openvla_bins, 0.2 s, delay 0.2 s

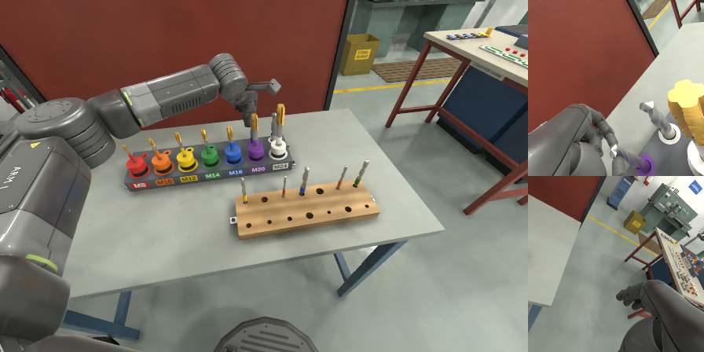R 557 8 217, 1 66 75, 18 -74 65, 96, tips 15 -12 123, 21 106 124, 4 106 125, -13 107 122, -28 104 102. L -41 -172 688, 3 63 78, -18 77 -62, 6, tips 18 -32 107, 18 -60 109, 7 -45 63, -10 -43 56, -22 -42 51. Base. Head 11 46. Camera 527, -1 -66 -75

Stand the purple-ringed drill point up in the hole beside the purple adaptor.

128 128 128 128 128 128 255 128 128 128 128 128 128 128 128 128 128 128 128 128 128 128 128 117 115 128 128 128 40 128 133 129 128 123 127 128 128 130 128 128 129 128 129 129 128 128 128 128 128
